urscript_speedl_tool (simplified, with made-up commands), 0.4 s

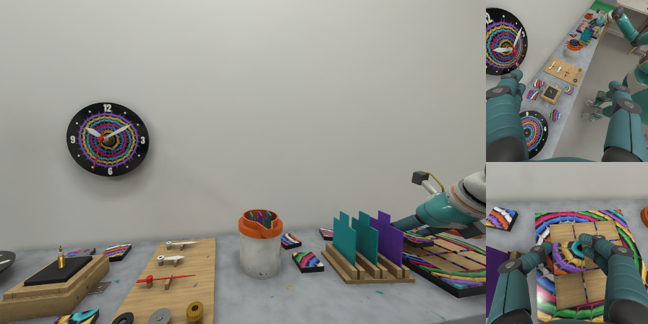R 386 182 374, 7 68 73, 99 -15 4, 42, tips 0 -31 145, 12 26 146, -12 31 147. L -359 -111 173, 72 58 38, 52 -8 -85, 126, tips 0 75 145, 12 -74 147, -12 -74 147. Base. Camera 238, 0 5 100, 100 0 0

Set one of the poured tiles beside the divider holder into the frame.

right: speedl(in_tool([-0.021, -0.008, 0.022, 0.00, -0.03, -0.03]), a=5)
right: rq_move(200)
right: set_thumb([0.000, 0.000, 0.000])
right: set_index([0.000, 0.000, 0.000])
right: set_middle([0.000, 0.000, 0.000])
left: speedl(in_tool([0.000, 0.000, 0.000, 0.00, 0.00, 0.00]), a=5)
left: rq_move(0)
left: set_thumb([0.000, 0.000, 0.000])
left: set_index([0.000, 0.000, 0.000])
left: set_middle([0.000, 0.000, 0.000])
set_base([0.000, 0.000, 0.000])
